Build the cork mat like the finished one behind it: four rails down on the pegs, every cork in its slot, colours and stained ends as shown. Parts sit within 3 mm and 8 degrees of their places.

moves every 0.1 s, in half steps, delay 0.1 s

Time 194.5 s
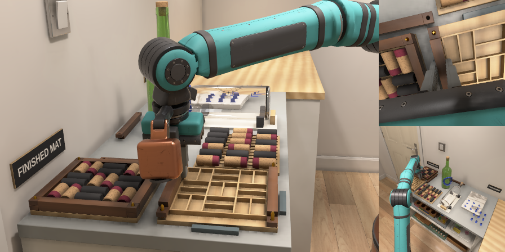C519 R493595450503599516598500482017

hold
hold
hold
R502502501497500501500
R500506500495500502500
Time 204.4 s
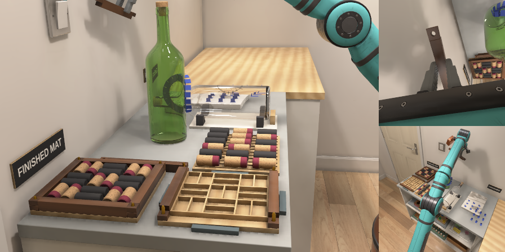C519 R457517544455589489585539463017

R514474344496518504500
R513506337496522498500
R515532338499524493500
R519554340500526487500
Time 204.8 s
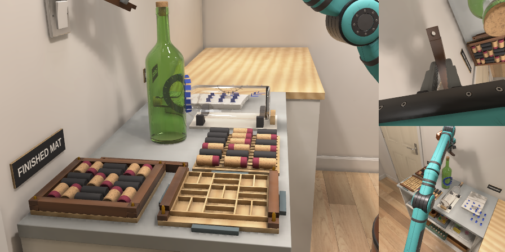C519 R459513518452587493579540453017

R527568346500530482500
R536576350500536478500
R548580357499542475500
R559582362498546472500
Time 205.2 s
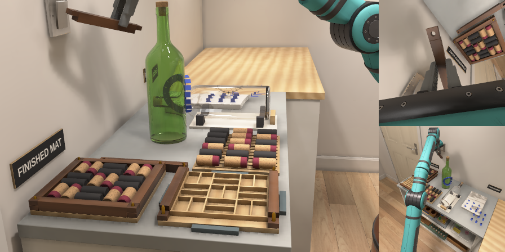C519 R462524494459591500573533440017

R570586367495548473500
R576588373495548475500
R583588376493548479500
R590590381492546480500
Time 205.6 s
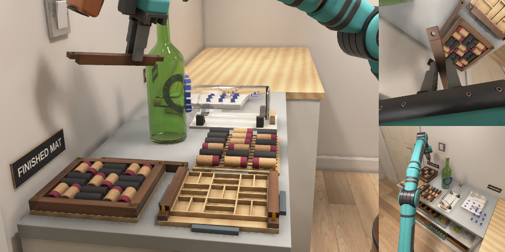C519 R473539470475596508558521421017

R592590385491546482500
R596592387490546484500
R595594389491546487500
R597592389490546488500
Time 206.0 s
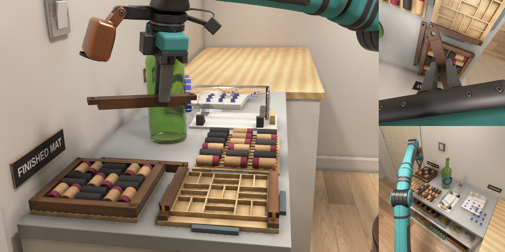C519 R489557447489599508533511406017

R598592392489546490500
R599592390488546492500
R597590394490544493500
R593590397492542494500
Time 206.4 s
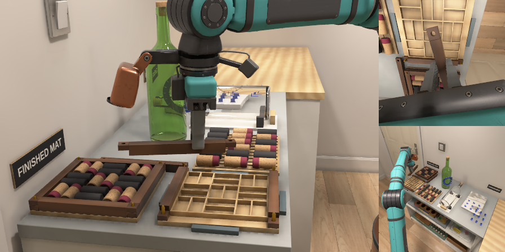C519 R506574428497600504506504400017

R582576411494536495500
R565558432493528496500
R541532458495518497500
R520514481
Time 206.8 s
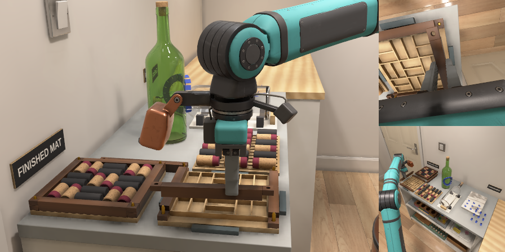C519 R519587413500600501485501401017

hold
hold
hold
R502506501
R501518503
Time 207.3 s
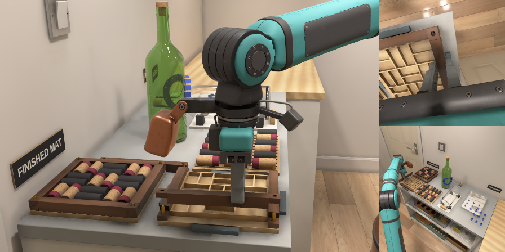C519 R520588412501600500483500401017

R501526503
R501524503
R504518502
R503512499
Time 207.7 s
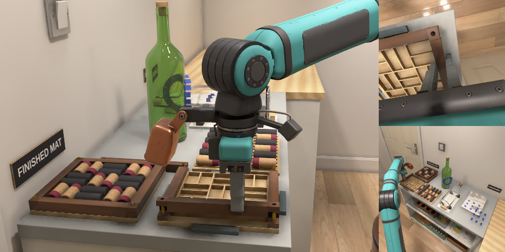C519 R520593412501600500483500401017

R504506497
R503502495
R502504496
R502508496499500502500
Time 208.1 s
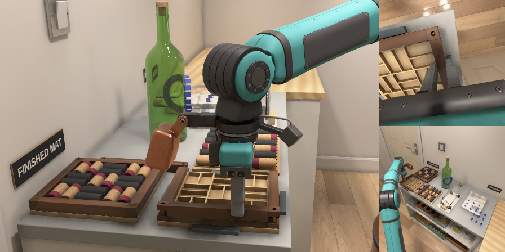C519 R520595412501600500483500401017

R501512498
R501514498
R501514498
R503514499
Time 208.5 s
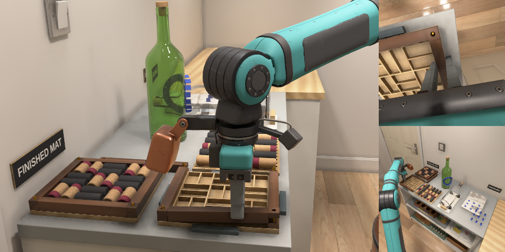C519 R520596412500600500483500401017

hold
R502510501
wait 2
R503502499
R504498497
R504496496
R507498495
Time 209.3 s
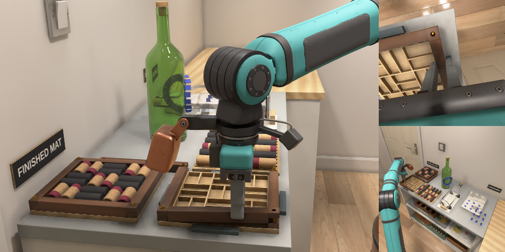C519 R520596412500600500483500401017

hold
R507500495
R504504496
R504508497
